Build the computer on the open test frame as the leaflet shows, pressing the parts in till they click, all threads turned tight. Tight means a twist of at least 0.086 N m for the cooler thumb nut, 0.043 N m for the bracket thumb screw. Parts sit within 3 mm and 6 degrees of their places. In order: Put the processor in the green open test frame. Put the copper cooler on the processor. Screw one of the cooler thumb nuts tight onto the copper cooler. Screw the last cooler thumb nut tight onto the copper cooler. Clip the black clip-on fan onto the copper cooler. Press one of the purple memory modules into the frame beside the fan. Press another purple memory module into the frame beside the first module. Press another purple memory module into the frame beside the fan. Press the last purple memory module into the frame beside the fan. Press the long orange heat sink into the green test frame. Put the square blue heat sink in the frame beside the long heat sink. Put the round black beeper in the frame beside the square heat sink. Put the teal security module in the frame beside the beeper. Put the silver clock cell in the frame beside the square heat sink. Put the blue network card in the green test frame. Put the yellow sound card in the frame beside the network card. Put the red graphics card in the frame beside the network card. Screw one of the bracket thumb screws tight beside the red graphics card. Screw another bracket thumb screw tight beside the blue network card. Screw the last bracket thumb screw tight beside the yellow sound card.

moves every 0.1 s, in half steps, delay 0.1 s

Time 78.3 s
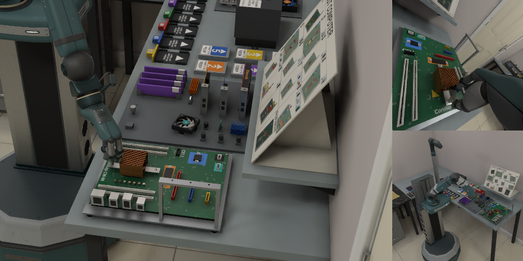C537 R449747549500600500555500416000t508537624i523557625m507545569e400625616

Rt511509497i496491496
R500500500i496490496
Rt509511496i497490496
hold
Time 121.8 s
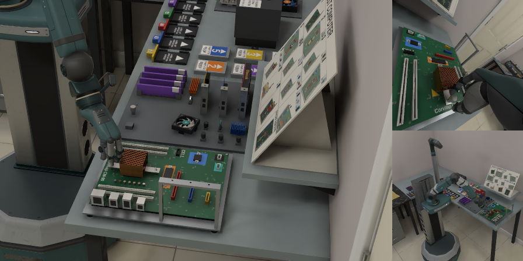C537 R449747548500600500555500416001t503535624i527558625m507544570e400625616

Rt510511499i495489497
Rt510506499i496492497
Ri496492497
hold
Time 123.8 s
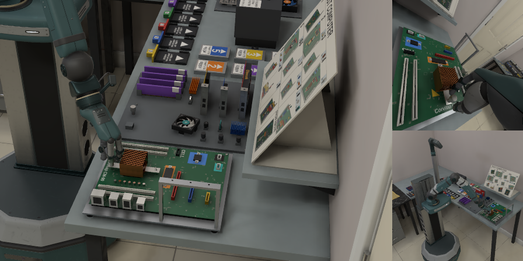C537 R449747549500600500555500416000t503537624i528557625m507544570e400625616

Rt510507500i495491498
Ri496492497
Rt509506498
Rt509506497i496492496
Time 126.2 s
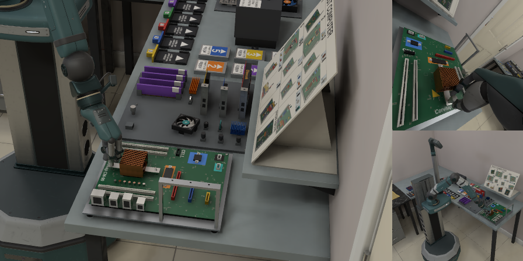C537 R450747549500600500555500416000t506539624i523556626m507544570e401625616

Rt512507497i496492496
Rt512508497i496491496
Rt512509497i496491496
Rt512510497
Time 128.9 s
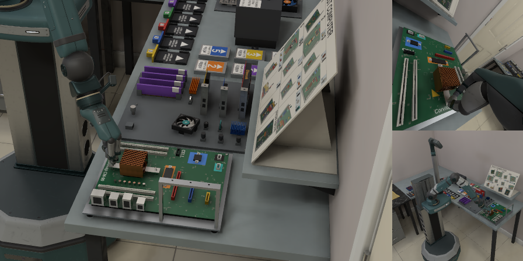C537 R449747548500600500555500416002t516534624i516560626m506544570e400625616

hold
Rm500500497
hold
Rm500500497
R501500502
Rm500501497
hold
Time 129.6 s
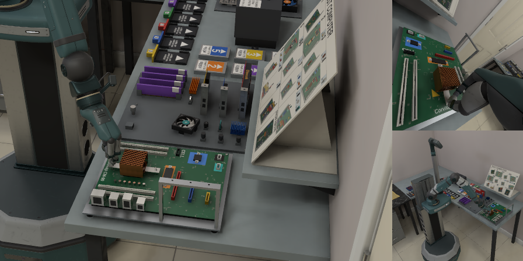C537 R449747548500600500555500416003t515534624i516560626m506544565e400625616

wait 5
Rt501506498i501494498m500500501
Rt500496500i500504500m500500502
Rt499495500i501505500m500500503
Rt495497500i505503500
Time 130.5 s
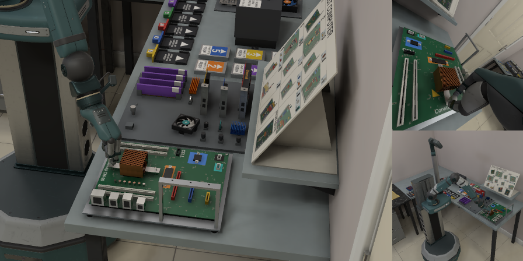C537 R449747549500600500555500416006t515533624i516562626m507545564e400625616

Rt490501500i509499500m500500502
Rt488505500i510495500m500500502
R499498498t492506500i507494500
Rt499508500i502494500m500500502
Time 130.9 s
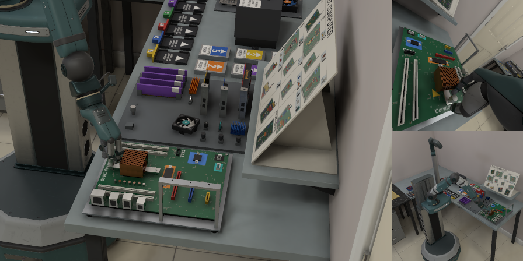C537 R449747549500600500555500416006t506532624i524561626m507545567e400625616

Rt506510499i497491498
Rt510511498i495489496
Rt510506499i496492497
Ri496492497
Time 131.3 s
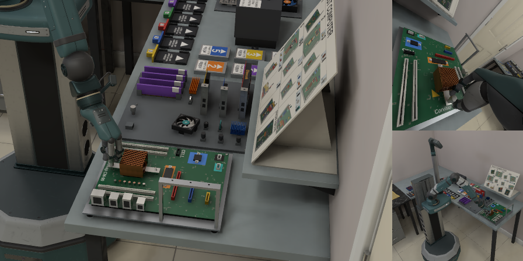C537 R449747548500600500555500416000t506540624i525556626m506545568e400625616

R498500501i496492497m500500501
Rt510506498i495492497
Rt511507497
Rt512507497i496491496
Rt512508497i496490496
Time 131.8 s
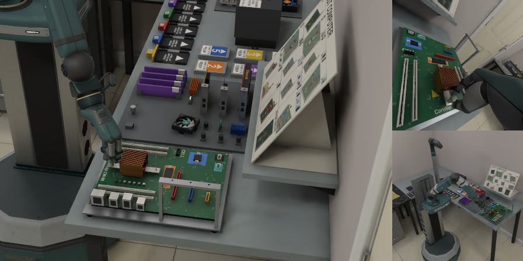C537 R449747548500600500555500416000t506538623i521558626m506545569e400625616

Rt513508497
hold
R501498504t508496501i499502500
R501498504t508493501i499505500
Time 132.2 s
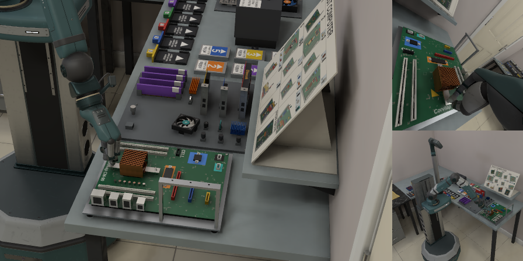C537 R449747548500600500555500416000t509538623i516558626m507545569e400625616

Rt508492501i499505500
Rt501496500i503503500
Rt493499500i508500500
R497500499t488504500i511497500
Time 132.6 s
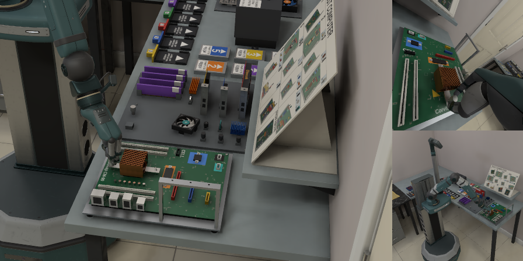C537 R449747549500600500555500416009t515530624i517564626m507545569e401625616

Rt488506500i510495500
Rt495507500i505494500
Rt503509500i499492499
Rt509512499i495489497
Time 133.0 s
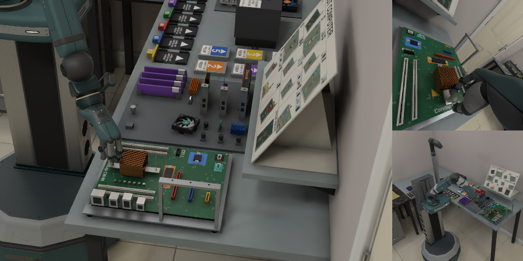C537 R449747548500600500555500416002t503535624i528558626m507545569e400625616

Rt510508499
Rt509506499i496492497
Ri496492497
Rt509506498i495492496
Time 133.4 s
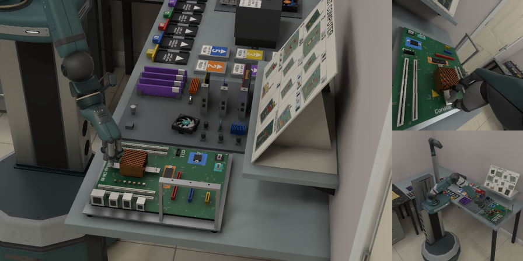C537 R449747548500600500555500416000t506539624i525556626m507545569e400625616

Rt510507497
Rt511507497i495491496
Rt512508497
Ri496490496
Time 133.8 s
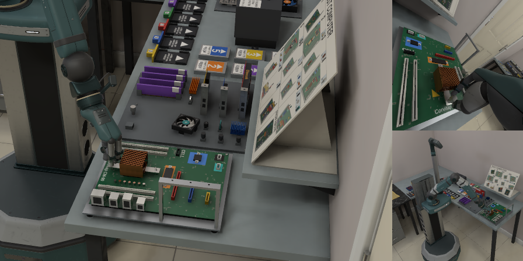C537 R449747548500600500555500416000t507538623i521558626m507545569e401625616

Rt512509498
R499498503t510508498i500489497
Rt508503499i501494498
Rt508495501i500502500
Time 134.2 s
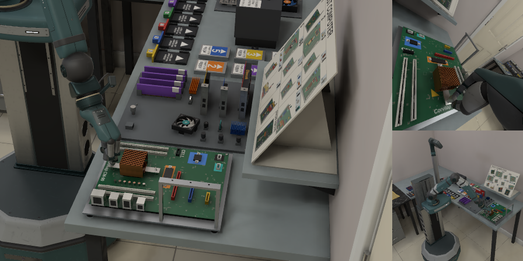C537 R449747548500600500555500416000t508538623i516559626m507545569e400625616

Rt508492501i499506500
hold
hold
Rt500499500i500501500
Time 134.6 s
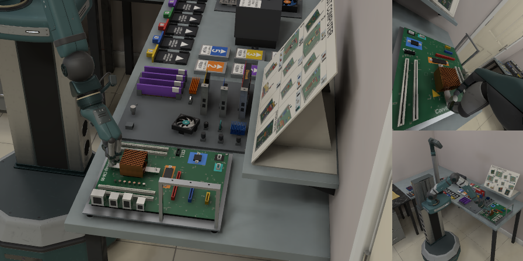C537 R449747549500600500555500416009t516530624i515564626m507545569e401625616

Rt499499500
R497498499t499500500
Rm500499503
Rm500499504
Rm500499504
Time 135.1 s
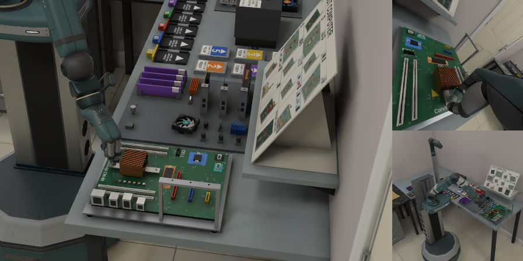C537 R449747548500600500555500416009t515530624i516564626m507544571e400625616

R500488500
R501468502
R503462524500496500500
R508470560500492500500
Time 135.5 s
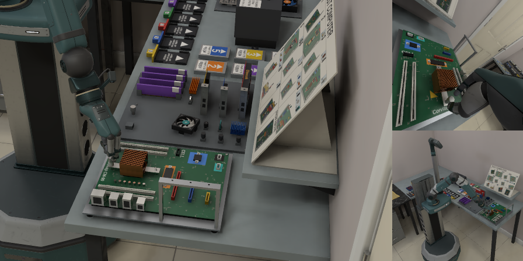C537 R449743549500600500555499416009t515530624i515564626m507543574e400623617

R512486593500488500500
R514498607500486500500
R516506610503484501500
R517508610503482501500
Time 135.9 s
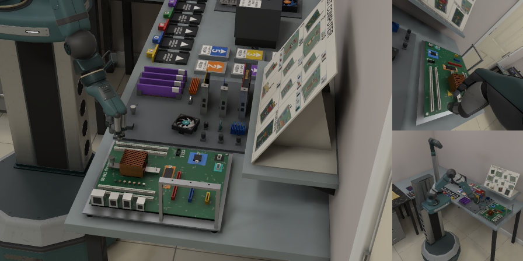C537 R452741570500600500563500423009t515530624i515564626m507543574e400614627

R517506610500482500500
R516506610500480500500
R516508610502480499500
R518508612502480499500
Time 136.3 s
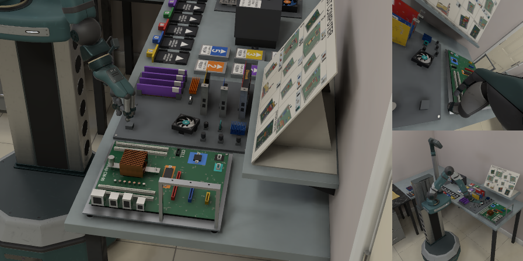C537 R454742592500600499573500432009t515530624i515564626m507543574e402610636

R518506603502480499500
R514504592503480501500
R512504572503484501500
R509504550500490500500
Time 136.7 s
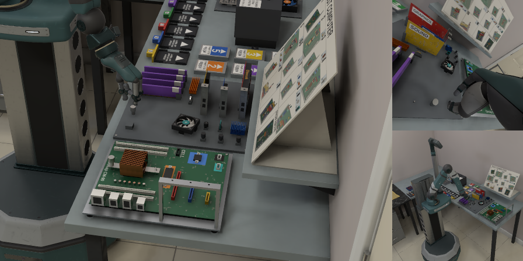C537 R457743611499600500582500442009t515530624i515564626m507543574e405609643

R505502530500494500500
hold
hold
R503500501
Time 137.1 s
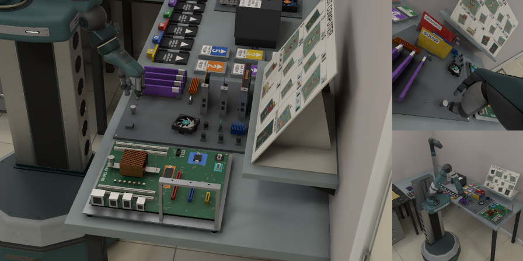C537 R457744614499600500583500445009t515530624i515564626m507543574e406608644

hold
hold
R500516500t500498501i500501500
R500534500
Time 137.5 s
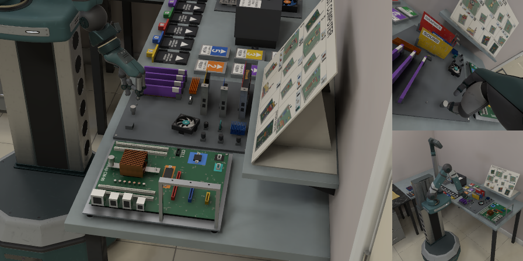C537 R458744614500600500583500445009t515530624i515564626m507543574e406608644

R500544500t500499500
R500542500
R498534501
R498524501
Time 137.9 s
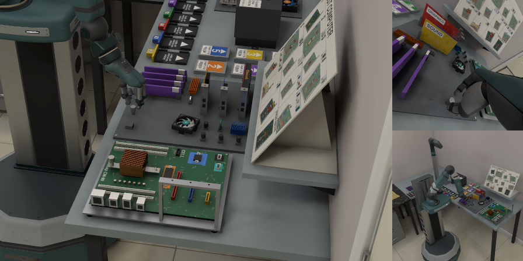C537 R458752614499600500583501445011t515528624i516565626m507543574e411614641

R500514500
hold
R500500500
hold
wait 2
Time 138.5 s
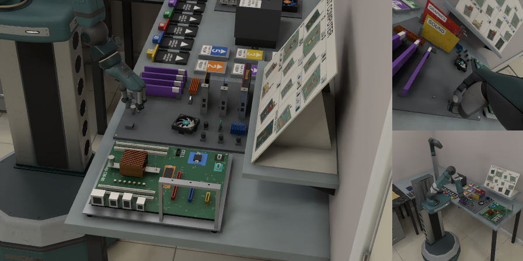C537 R458755614500600500583500445011t515528624i516565626m507543574e414617639

Rt500505500i500494500
hold
Ri500494500
Ri501493500
Rt500503499i501495498
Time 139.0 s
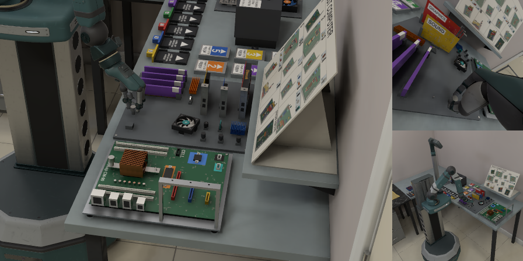C537 R458755614500600500583500445005t515532625i515560626m507543574e414617639

Rt500507498i501492497m500500498
Rt501511497i502490496m500500497
Rt501511497m500500497
Rt501512497m500500497
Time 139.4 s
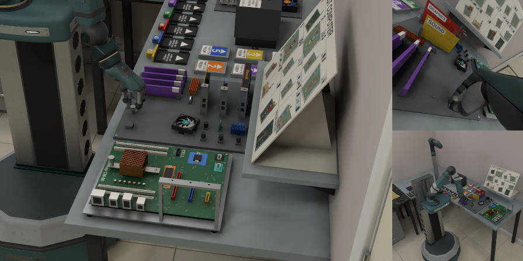C537 R458755614500600500583500445004t515532624i516558626m507544572e414617639

Rt501511497m500500497
Rm500500497
hold
Rm500500497
R500492500
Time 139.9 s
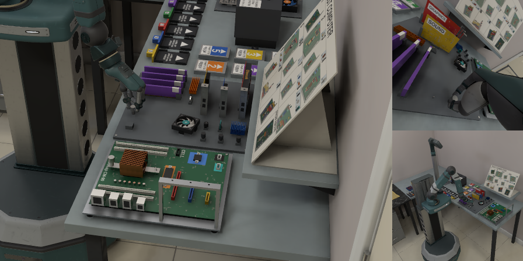C537 R458755614500600500583500445003t516533624i516559626m507544568e414617639

R500480500m500500497
R501468491500502500500
R506460477500504500500m500501497
R512462452500508500500
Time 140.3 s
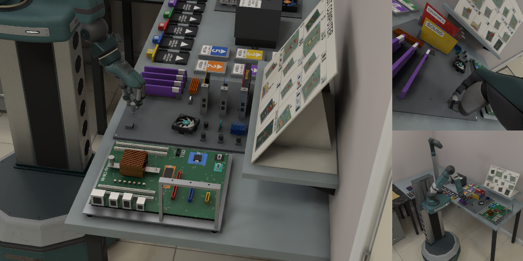C537 R458751614500600500583500444003t516533624i516559626m507544565e411614640

R522472422500512500500
R527480399500516500500
R529484392500516500500
R527484391499514498500
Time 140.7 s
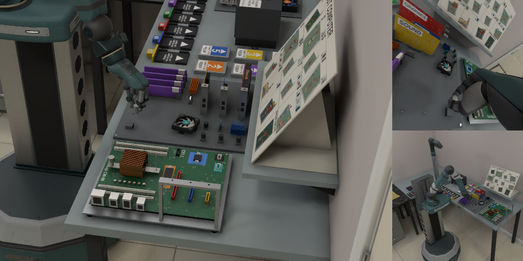C537 R462745600500600500578501438004t516533624i516559626m507545563e408613638

R527484391497512499500
R527486391498512501500
R527484391500512500500
R527484391499512498500
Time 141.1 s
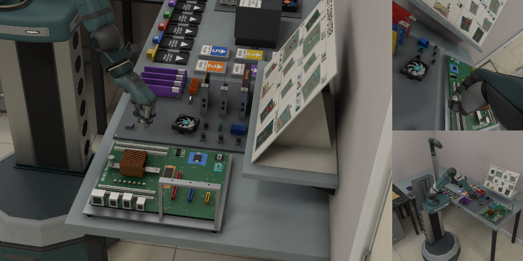C537 R468742577500600500572500431004t516533624i516559626m507545563e408618630

R527484391497510499500
R525486398498508501500
R522486409498506501500
R518488430499506498500
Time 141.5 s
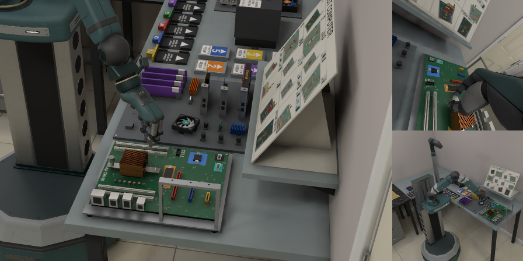C537 R474739556500600501567501426004t516533624i516559626m507545563e409626622

R512492452
R508496472
R502498487
hold
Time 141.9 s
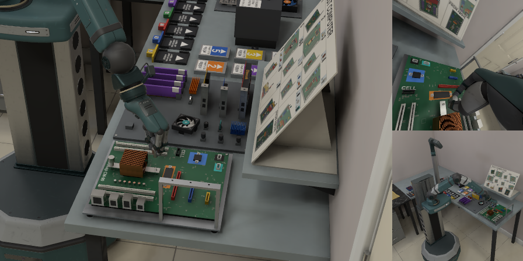C537 R477737545500600500565500424004t516533624i516559626m507545563e410631618

R498498501499500498500
hold
R500500500500500500500
R500512500
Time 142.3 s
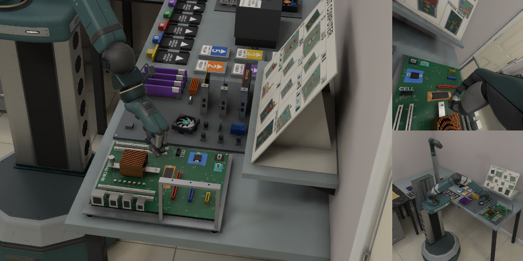C537 R477737544500600500565500424004t516533624i516559626m507545563e410631618

R500530500t502511497
R500540500
R500538500
R500528500
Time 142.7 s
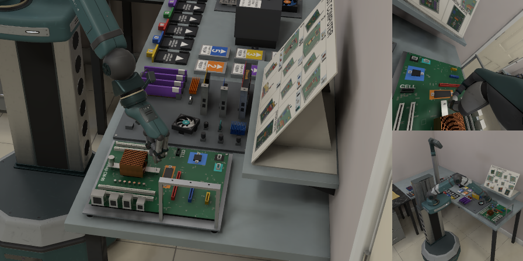C537 R477743544500600500565500424004t516533624i516559626m507545563e412636616

R498520501
R498512501
hold
hold
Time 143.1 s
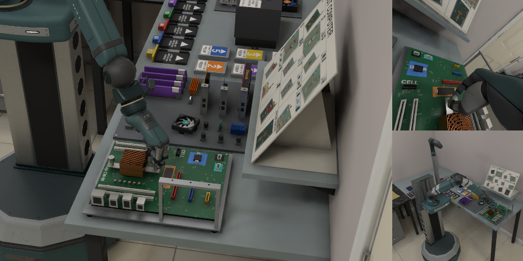C537 R477747544500600500565500424004t516533624i516559626m507545563e412637615

Rt501510497m500500501
Rt500500499i500500499m500500502
Rt500495500i500505500m500500503
Rt497496500i503504500
Rt492499500i507501500m500500502
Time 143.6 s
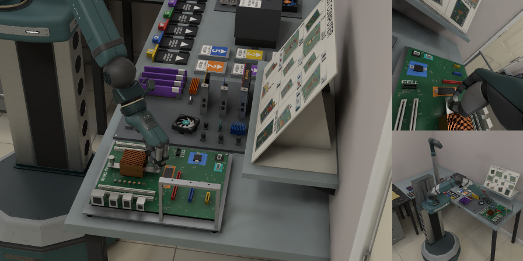C537 R477747544500600500565500424008t516531624i517562625m507545565e412637615

Rt489503500i511497500m500500502
Rt490505500i510495500
R499500498t495506500i504493500m500500502
Rt502508500i498491499
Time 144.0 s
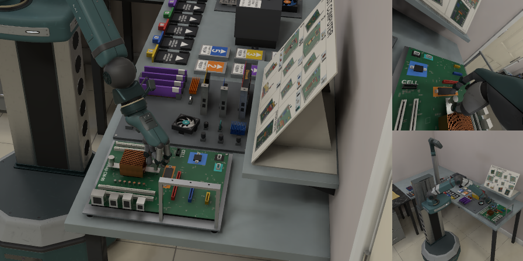C537 R477747544500600500565500424003t505534624i529559626m507545567e412637615

Rt508511499i494488497
Rt510508499
Ri496493497
Rt510507498i496493497
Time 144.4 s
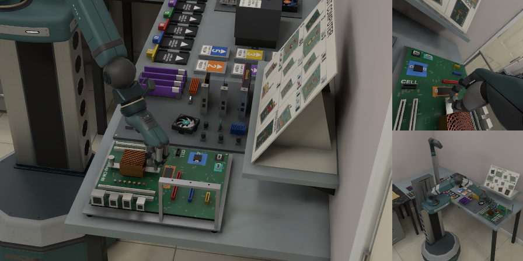C537 R477747544500600500565500424000t507537625i526554626m507545569e412637615

Ri495492497m500500501
Rt510509497i495492496
Rt510510497i495491496
Rt510511496
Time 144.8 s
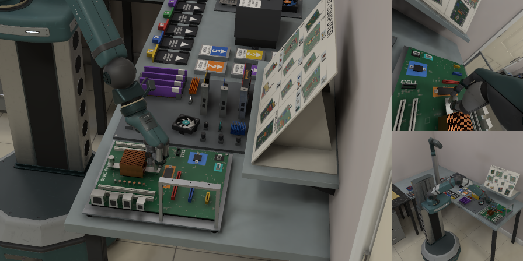C537 R477747544500600500565500424001t510534625i522557626m507545569e412637615

Ri497490496
Rt508513496i498489496
Rt504500500i497501500
Rt503498500i499503500
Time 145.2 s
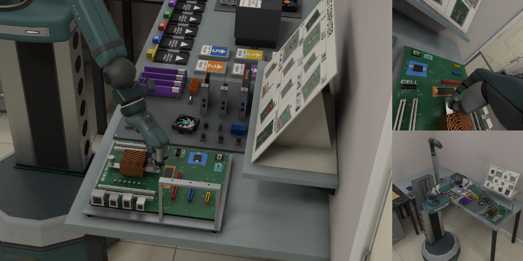C537 R477747544500600500565500424004t516532625i516558626m507545569e412637615

Rt502496500i499505500
Rt499497499i501504499
Rt494499500i506502500
Rt489502500i510498500
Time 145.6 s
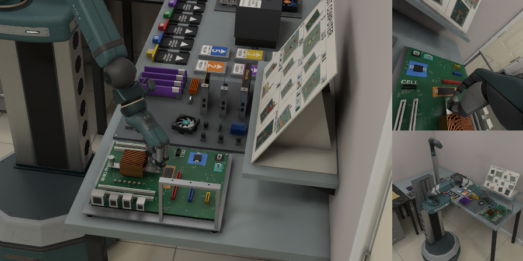C537 R477747544500600500565500424010t516529625i516563625m507545570e412637615

Rt488505500i512495500
Rt492507500i507494500
Rt499508499i501492499
Rt506510498i495489497
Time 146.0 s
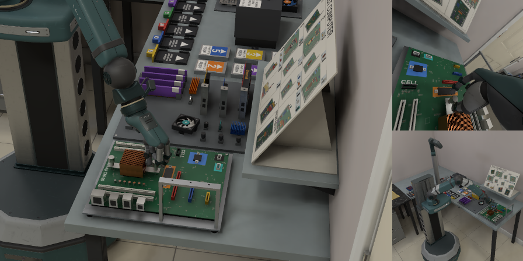C537 R477747544500600500565500424002t504534625i529558626m507545570e412637615

Rt509511498i494488497
Rt510507499i495493498
hold
Rt510507498
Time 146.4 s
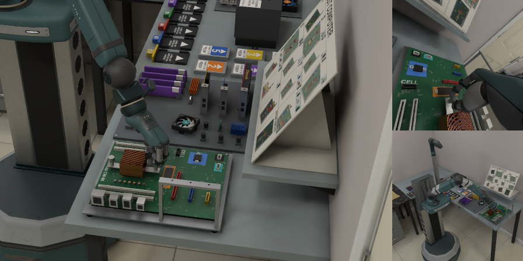C537 R477747544500600500565500424000t507536625i524555626m507545570e412637615

Rt510508497i496492496
Rt510509497i495492496
R501500502t510510497
Rt510511496i497490496
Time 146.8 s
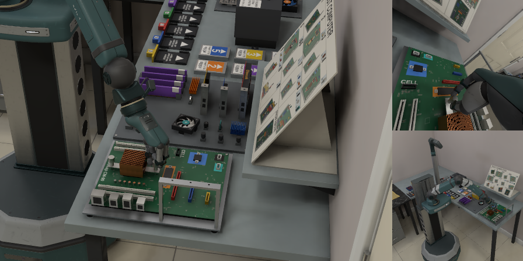C537 R477747544500600500565500424002t511534625i521557626m507545570e412637615

Rt509512496i498489496
hold
Rt504499500i498502500
Rt503496500i498505500
